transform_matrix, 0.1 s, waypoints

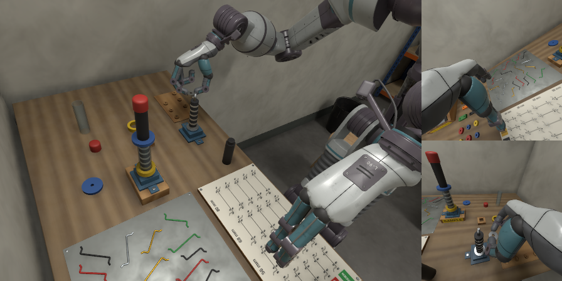R 483 -401 138, 21 37 -90, 88 -47 1, 8, tips 24 37 134, 27 74 136, 8 55 79. L 584 143 256, 0 0 -100, -100 0 0, 119, tips 21 13 152, 30 -130 154, 6 -130 154. Base. Camera 875 216 644, -46 -56 -69, -83 55 11
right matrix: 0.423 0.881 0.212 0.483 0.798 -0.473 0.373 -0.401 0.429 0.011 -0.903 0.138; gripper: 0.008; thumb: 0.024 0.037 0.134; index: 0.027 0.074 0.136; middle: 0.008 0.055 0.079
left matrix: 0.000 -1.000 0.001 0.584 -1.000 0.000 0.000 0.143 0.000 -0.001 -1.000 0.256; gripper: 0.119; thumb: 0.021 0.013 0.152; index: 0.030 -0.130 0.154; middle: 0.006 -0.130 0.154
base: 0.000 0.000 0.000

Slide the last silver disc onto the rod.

right matrix: 0.236 0.965 0.113 0.485 0.868 -0.262 0.421 -0.385 0.436 -0.001 -0.900 0.168; gripper: 0.000; thumb: 0.025 0.049 0.129; index: 0.029 0.062 0.130
left matrix: 0.001 -1.000 0.000 0.584 -1.000 -0.001 0.000 0.143 0.000 0.000 -1.000 0.256
base: 0.000 0.000 -0.001
